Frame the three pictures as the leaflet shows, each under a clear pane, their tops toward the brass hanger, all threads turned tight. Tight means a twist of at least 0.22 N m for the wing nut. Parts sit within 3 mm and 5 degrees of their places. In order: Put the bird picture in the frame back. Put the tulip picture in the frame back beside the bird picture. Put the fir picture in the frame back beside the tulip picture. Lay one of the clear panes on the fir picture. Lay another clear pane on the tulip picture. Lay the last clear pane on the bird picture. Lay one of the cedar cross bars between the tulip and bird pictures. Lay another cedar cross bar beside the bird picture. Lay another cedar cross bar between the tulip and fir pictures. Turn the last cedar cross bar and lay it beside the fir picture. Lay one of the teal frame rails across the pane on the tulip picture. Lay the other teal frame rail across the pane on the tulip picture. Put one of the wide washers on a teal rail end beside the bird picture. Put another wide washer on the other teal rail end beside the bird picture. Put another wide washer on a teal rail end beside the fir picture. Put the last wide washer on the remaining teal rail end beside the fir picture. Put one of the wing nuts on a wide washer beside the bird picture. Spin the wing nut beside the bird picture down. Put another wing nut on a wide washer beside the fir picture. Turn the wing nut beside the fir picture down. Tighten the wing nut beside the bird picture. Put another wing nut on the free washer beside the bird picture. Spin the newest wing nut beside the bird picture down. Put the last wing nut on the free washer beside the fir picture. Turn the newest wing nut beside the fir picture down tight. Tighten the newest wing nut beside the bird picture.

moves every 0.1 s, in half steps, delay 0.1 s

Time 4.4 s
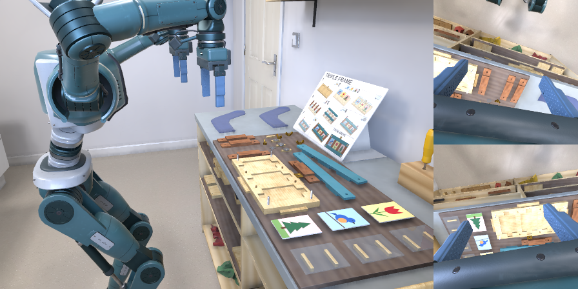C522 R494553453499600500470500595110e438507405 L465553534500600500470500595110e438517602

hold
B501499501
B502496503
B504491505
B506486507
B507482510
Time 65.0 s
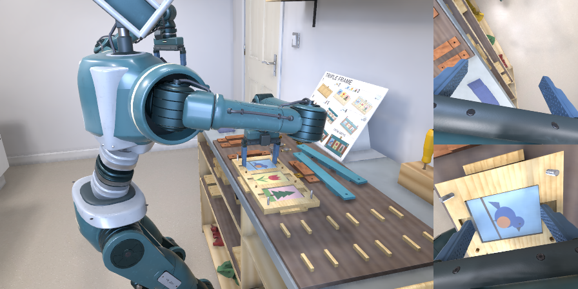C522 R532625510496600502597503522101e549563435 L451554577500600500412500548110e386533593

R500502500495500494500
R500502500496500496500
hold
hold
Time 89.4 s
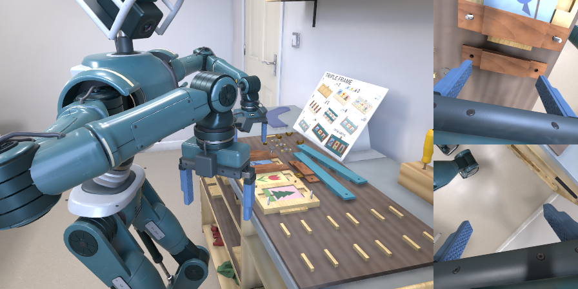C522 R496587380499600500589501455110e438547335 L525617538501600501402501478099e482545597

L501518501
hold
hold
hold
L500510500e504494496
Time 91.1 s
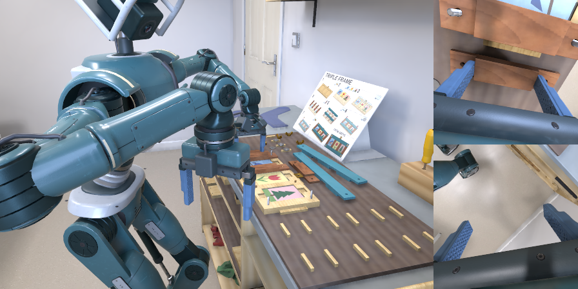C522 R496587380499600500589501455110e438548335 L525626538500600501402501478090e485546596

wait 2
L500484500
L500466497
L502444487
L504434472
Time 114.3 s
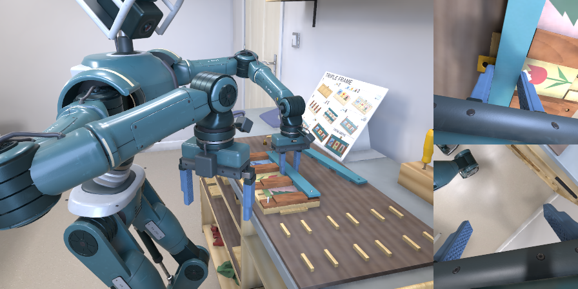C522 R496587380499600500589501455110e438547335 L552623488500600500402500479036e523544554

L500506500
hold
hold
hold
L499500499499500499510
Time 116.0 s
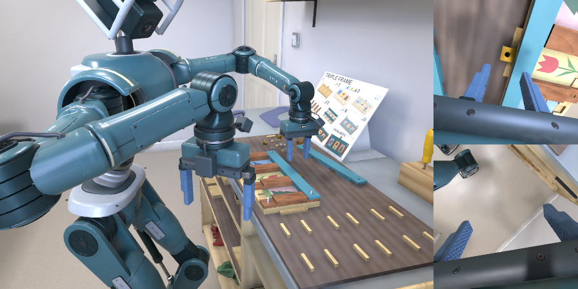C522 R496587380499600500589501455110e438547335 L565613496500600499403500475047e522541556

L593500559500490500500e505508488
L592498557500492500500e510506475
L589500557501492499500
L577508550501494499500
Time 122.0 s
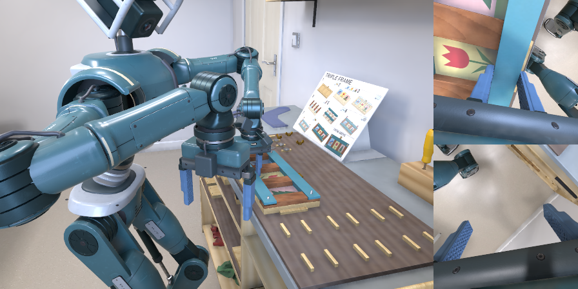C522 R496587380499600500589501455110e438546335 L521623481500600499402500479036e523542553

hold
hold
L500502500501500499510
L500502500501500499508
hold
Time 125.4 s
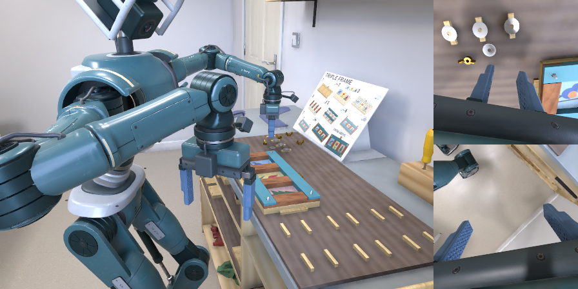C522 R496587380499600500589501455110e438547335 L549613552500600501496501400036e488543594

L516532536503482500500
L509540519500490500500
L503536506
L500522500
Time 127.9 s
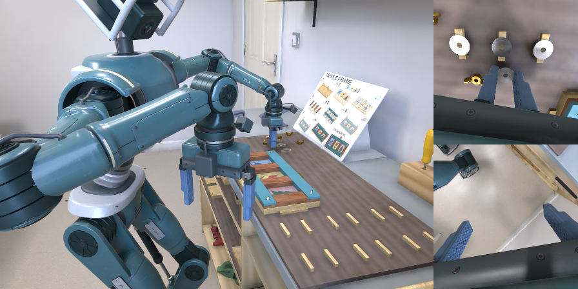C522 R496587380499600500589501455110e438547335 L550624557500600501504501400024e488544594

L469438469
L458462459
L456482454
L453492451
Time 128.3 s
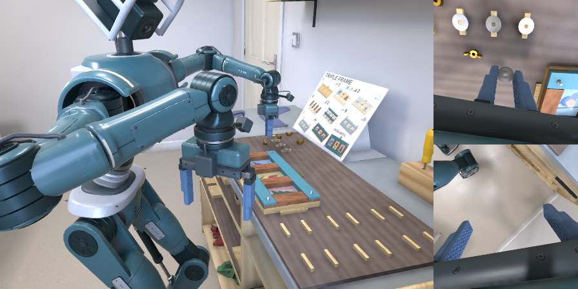C522 R496587380499600500589501455110e438547335 L543612549501600501504501400024e485543595

L450496451
L449498449e504490496
L449500449e507492496
L452498449e510496496
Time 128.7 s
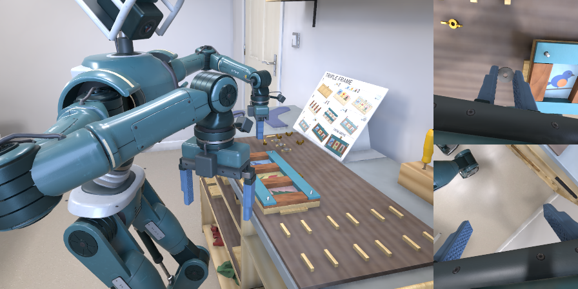C522 R496587380499600500589501455110e438547335 L533611538501600501504501400024e485542595

L450500451e513496494
L449500449e519494488
L452498449e525492483
L453496451
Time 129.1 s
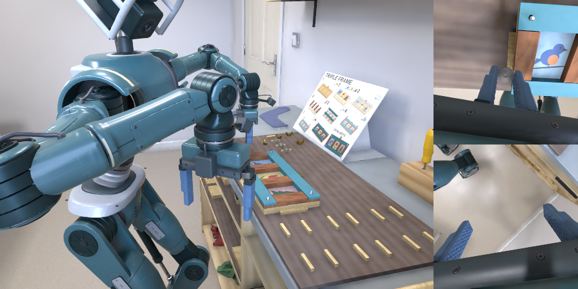C522 R496587380499600500589501455110e438547335 L522611527501600501504501400024e490541592

L460498461
L470498470
L485500484
hold
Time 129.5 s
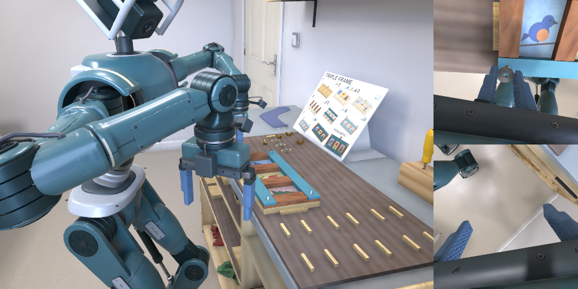C522 R496587380499600500589501455110e438547335 L514610519501600501504501400024e494539590

hold
L500500500
L500502500
L500512500
L499524501
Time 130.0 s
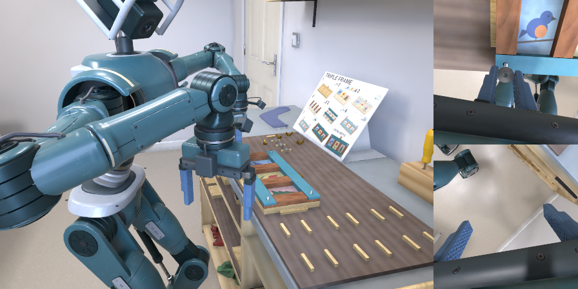C522 R496587380499600500589501455110e438547335 L514611519501600500504500400024e494540590

L499530501
L501528501499500499500
L500520500
L500512500
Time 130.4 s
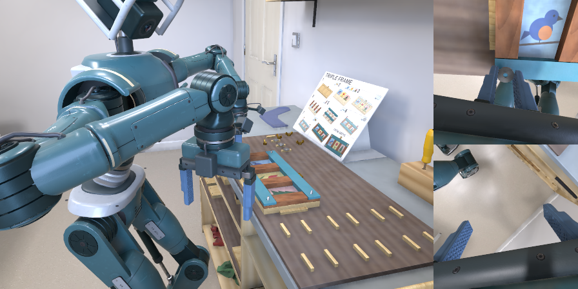C522 R496587380499600500589501455110e438547335 L514617519501600500504500400024e495542589

L500508500
L500508500
L500510500
L500512500
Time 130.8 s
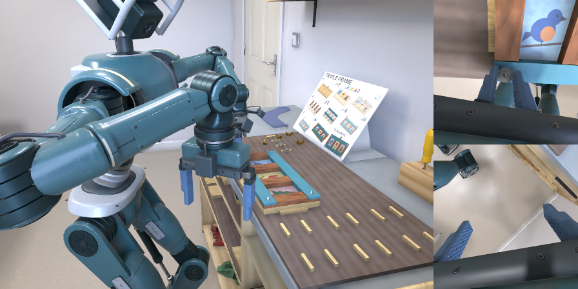C522 R496587380499600500589501455110e438547335 L514619519501600500504500400024e495543589

L500508500
hold
hold
L501500501500500500508
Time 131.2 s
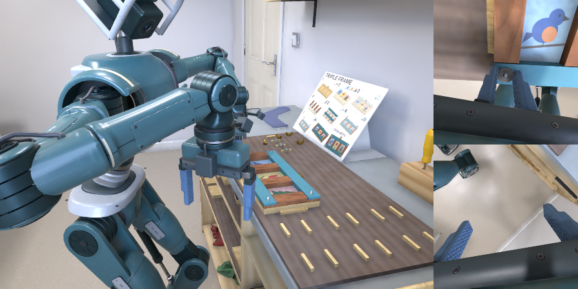C522 R496587380499600500589501455110e438547335 L514620519501600500504500400024e496544589

hold
L500500500
hold
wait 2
L500484500
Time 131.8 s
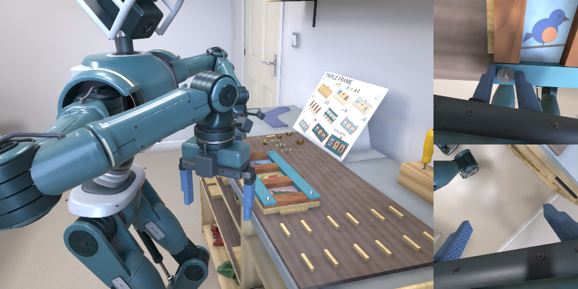C522 R496587380499600500589501455110e438547335 L514620519501600500504500400032e495544589

L501468501
L511462512
L524468530499502501504
L542482553
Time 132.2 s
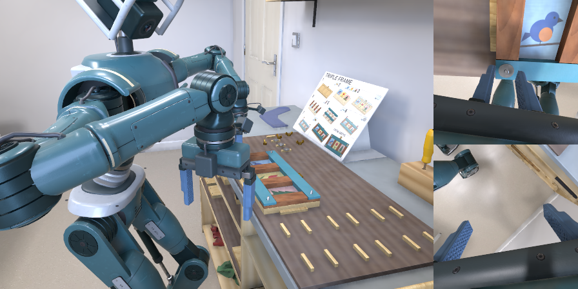C522 R496587380499600500589501455110e438547335 L515614521501600500504500400032e491542592

L557494573501500501500e458502525
L565500581e464500519
L566500583500502500500
L566500586
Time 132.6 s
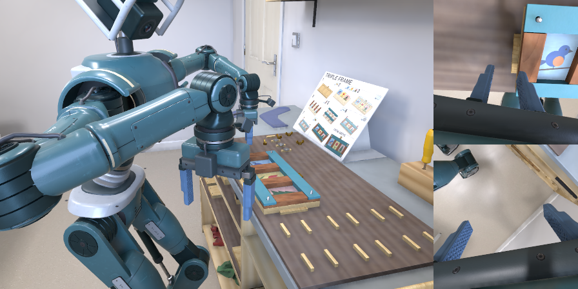C522 R496587380499600500589501455110e438547335 L528612537500600500504500400036e482543597

L566500586503502500500
L566500583503502500500
L566500583
L568500584501502499500
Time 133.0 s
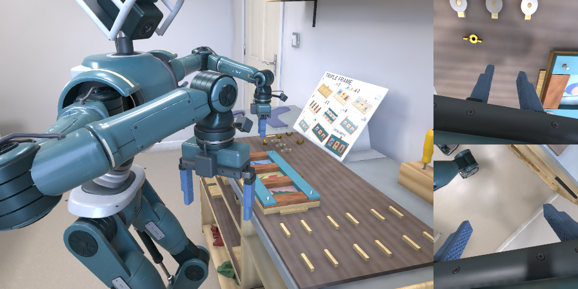C522 R496587380499600500589501455110e438547335 L542612556499600500502500400036e481544597

L565500581
L556508568
L543520551e522496488
L524530527e520498490
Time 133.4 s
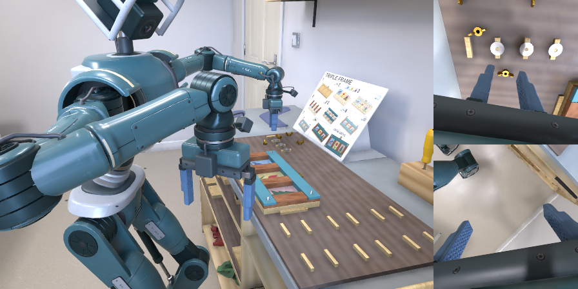C522 R496587380499600500589501455110e438547335 L555614572499600500501500400036e486544595

L509534510
L501522501
hold
hold
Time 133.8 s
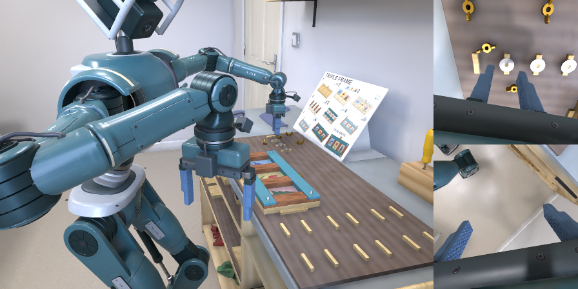C522 R496587380499600500589501455110e438547335 L557619575499600501501501400036e487544594

hold
L500512500
L501522499500502500500
L501528499
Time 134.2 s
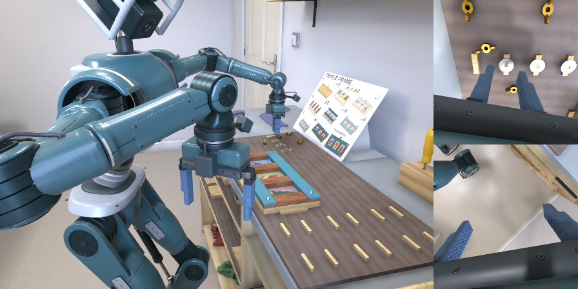C522 R496587380499600500589501455110e438547335 L557621575500600501501501400036e488545594

L499528499
L499524499
L500518500
hold
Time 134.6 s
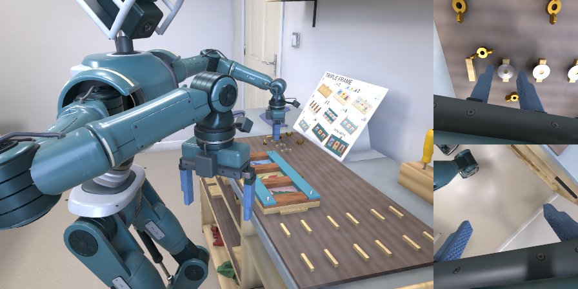C522 R496587380499600500589501455110e438547335 L557627574499600501500501400036e489546593

hold
L500500500500500500486
hold
hold
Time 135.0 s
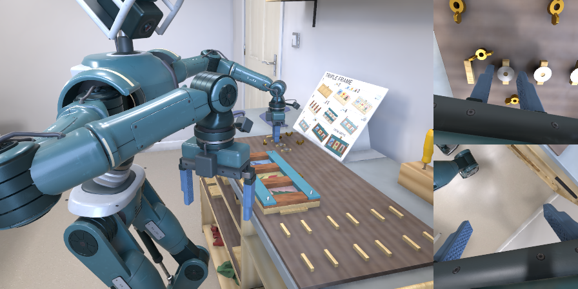C522 R496587380499600500589501455110e438547335 L557627574499600501500501400031e489546593

hold
L500500500500500500495
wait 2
L500484500
L500466497
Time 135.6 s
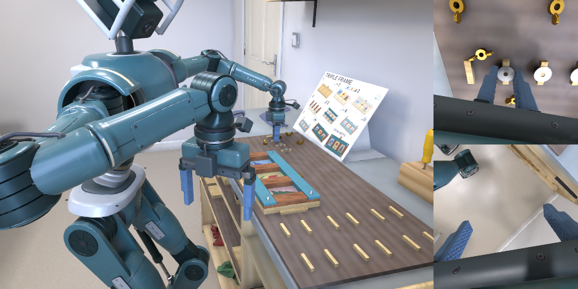C522 R496587380499600500589501455110e438547335 L557626574499600501500501400025e489546594

L498446489
L491436475
L488448460
L486468445
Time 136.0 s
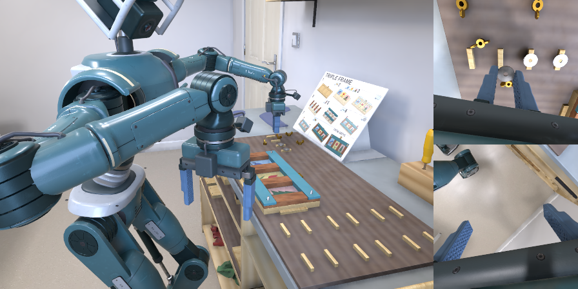C522 R496587380499600500589501455110e438547335 L555614569500600501500501400025e486544595

L485484438e512486492
L484494437
L482498435
L482498435
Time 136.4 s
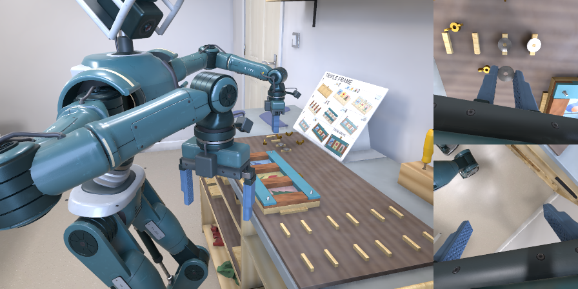C522 R496587380499600500589501455110e438547335 L552612555500600501500501400025e489541593

L482498435
L482498435
L484498434
L485498435
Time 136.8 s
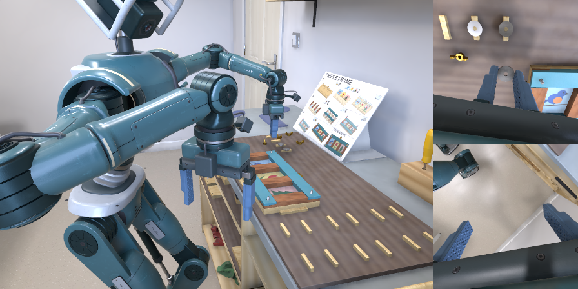C522 R496587380499600500589501455110e438547335 L548611541500600501500501400025e494540590

L484498437
L482498438e528484475
L486498448e524486479
L491498463
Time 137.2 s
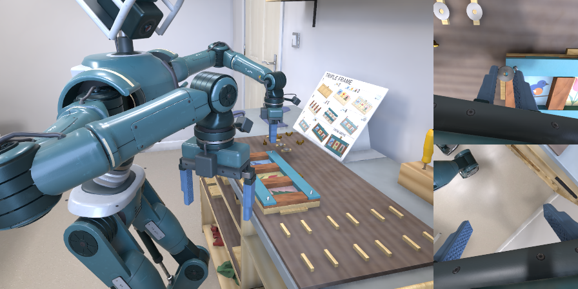C522 R496587380499600500589501455110e438547335 L545611528500600501500501400025e500538585

L494500481
hold
L500500500
hold
L501502501
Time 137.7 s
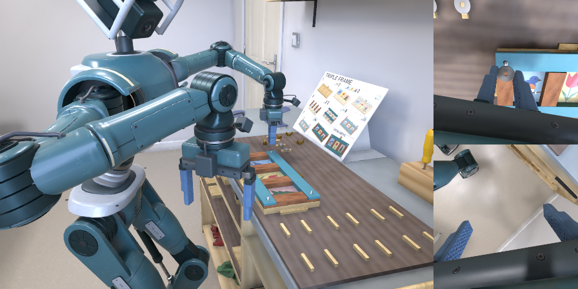C522 R496587380499600500589501455110e438547335 L544611525500600500500500400025e501538584

L501512501
L500524500
L500530500
L500528500
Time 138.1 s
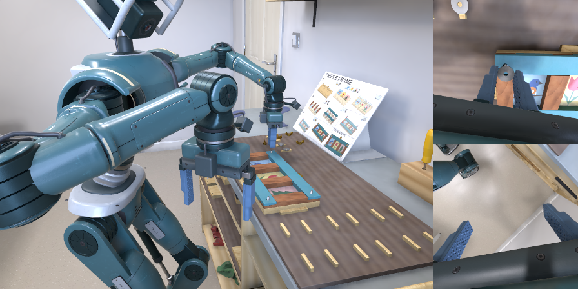C522 R496587380499600500589501455110e438547335 L544615525500600500500500400025e502540584

L500520500
L500510500
L500506500
L500506500
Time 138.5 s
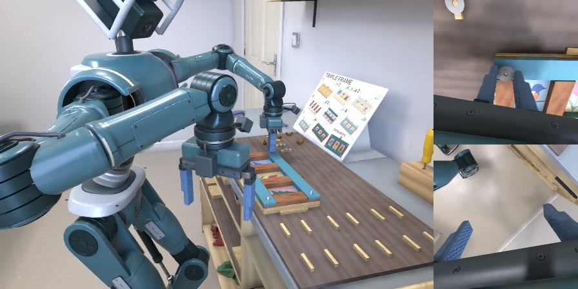C522 R496587380499600500589501455110e438547335 L544618525500600500500500400025e502541584

L500510500
L500512500
L500508500
hold
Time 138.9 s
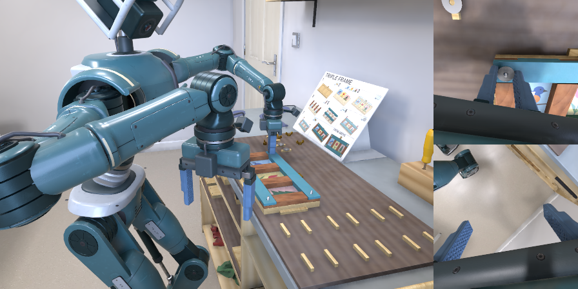C522 R496587380499600500589501455110e438547335 L544620525500600500500500400025e502542583

hold
L500500500500500500510
L500500500500500500507
hold
hold
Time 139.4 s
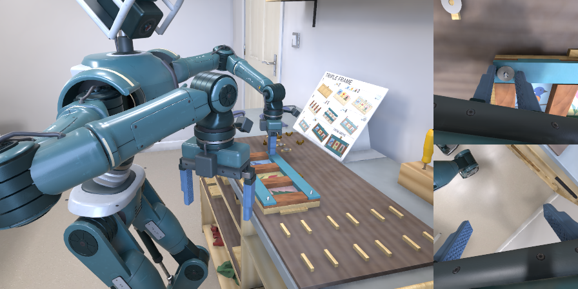C522 R496587380499600500589501455110e438547335 L544620525500600500500500400032e502542583

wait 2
L500486500
L500472503
L504464510
L510464523500500500504
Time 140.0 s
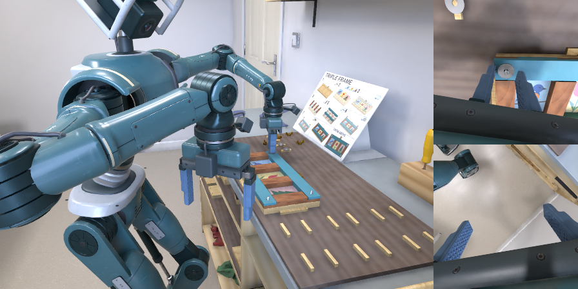C522 R496587380499600500589501455110e438547335 L544616526500600500500500400032e501540584

L521478548
L533492570
L538500584e475502520
L539500589e479502516
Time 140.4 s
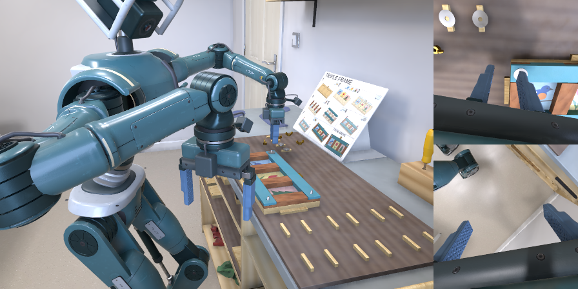C522 R496587380499600500589501455110e438547335 L550612538500600500500500400036e496540589

L538500587e482504513
L538502584
L530514567
L520526546
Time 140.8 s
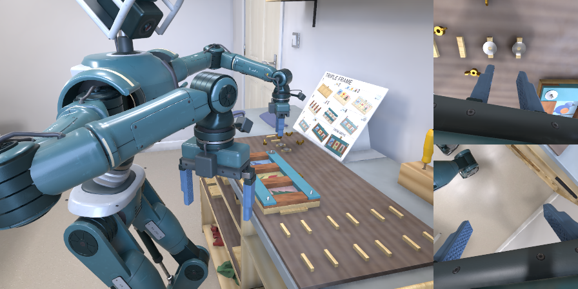C522 R496587380499600500589501455110e438547335 L558613557499600500500500400036e493542591

L511532525
L504528507
L500518500
hold
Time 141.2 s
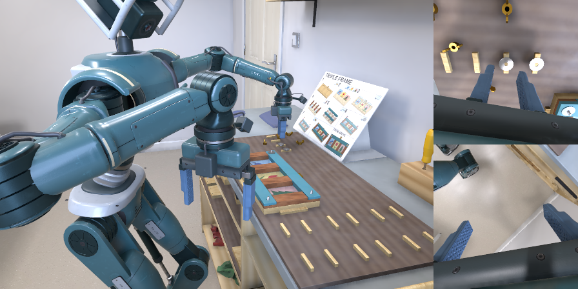C522 R496587380499600500589501455110e438547335 L560619561499600500500500400036e494544590

hold
hold
L500510500
L500522500500498500500
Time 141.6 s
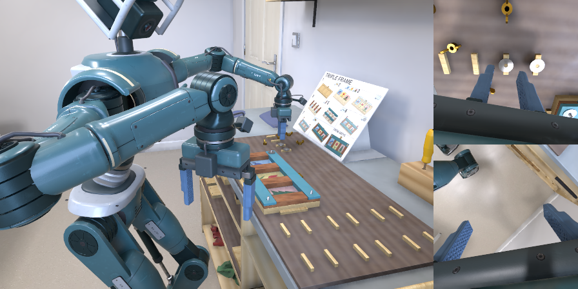C522 R496587380499600500589501455110e438547335 L560620561500600500500500400036e494544590

L500528500
L501528499
L500524500
L500518500
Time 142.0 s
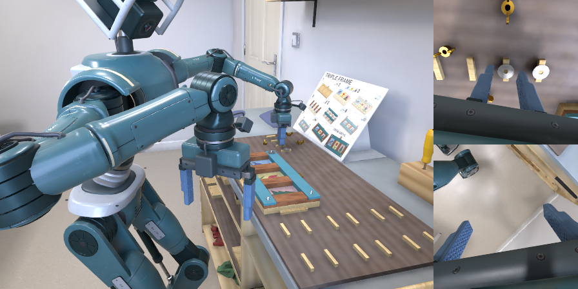C522 R496587380499600500589501455110e438547335 L560626561499600500501500400036e495546589

L500510500
hold
hold
L500500500500500500486
hold
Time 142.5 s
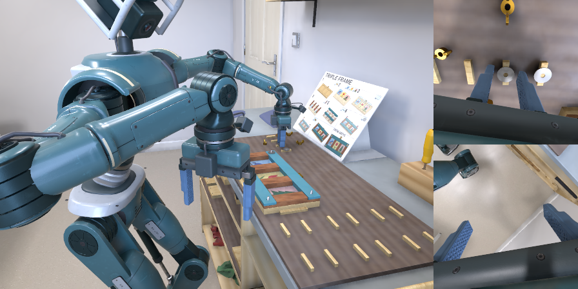C522 R496587380499600500589501455110e438547335 L560627561499600500501500400034e495546589

hold
hold
L500500500500500500495
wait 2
L500484500
L499466499
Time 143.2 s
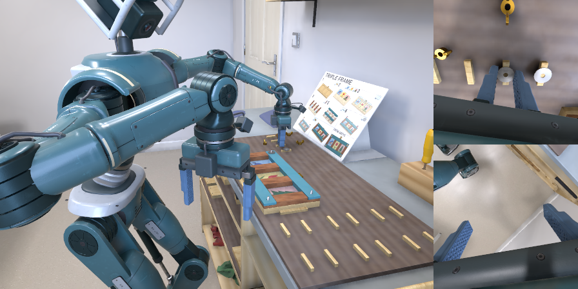C522 R496587380499600500589501455110e438547335 L560627561499600500501500400025e495546589

L496444487
L492434473e496474501
L488448457
L485470444
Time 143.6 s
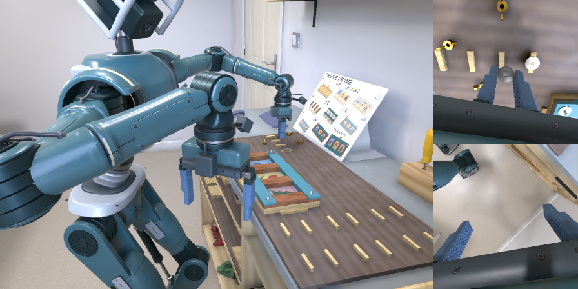C522 R496587380499600500589501455110e438547335 L559615557500600501501501400025e494541590

L482488435
L481496434
L481498434
L484500434
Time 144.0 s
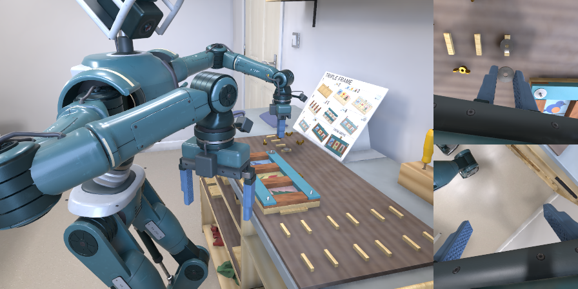C522 R496587380499600500589501455110e438547335 L555612543500600501501501400025e498540587

L482500435
L481500434
L481498434e525488474
L482498432e529484469
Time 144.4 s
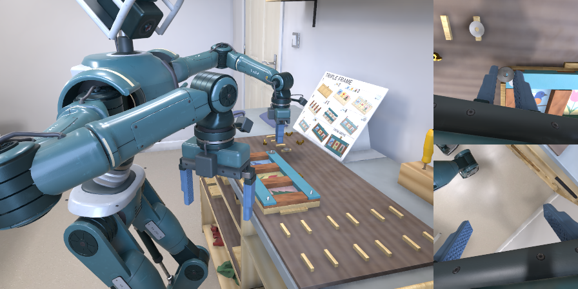C522 R496587380499600500589501455110e438547335 L551612528500600501501501400025e503539582

L484498434
L482500435
L482500435
L481500434
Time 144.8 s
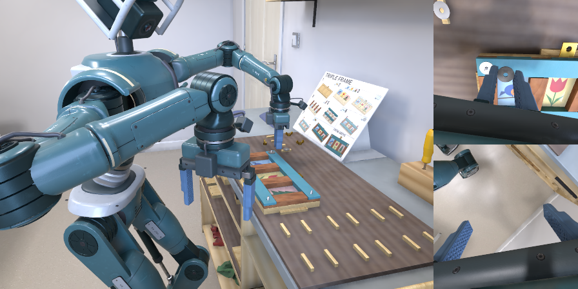C522 R496587380499600500589501455110e438547335 L547612514500600501501501400025e510537574

L481498434
L481498434
L482500432
L484500434
